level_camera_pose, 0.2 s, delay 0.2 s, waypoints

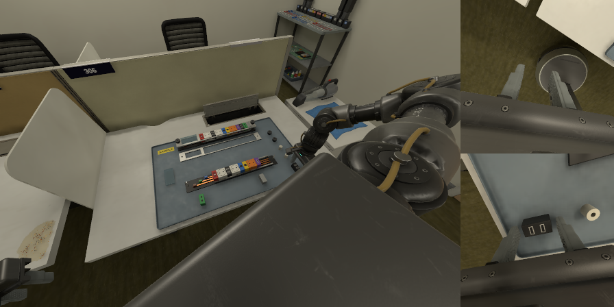R 335 654 416, 0 100 0, -34 0 94, 60. L -465 479 -31, 0 100 0, 81 0 59, 42. Base. Head -36 53. Camera 686, 0 80 60, 100 0 0
R584663354500600500466500594060 L384620242500600500581500559042 B500500500 E500500

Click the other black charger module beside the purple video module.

R584664354500600500466500594060
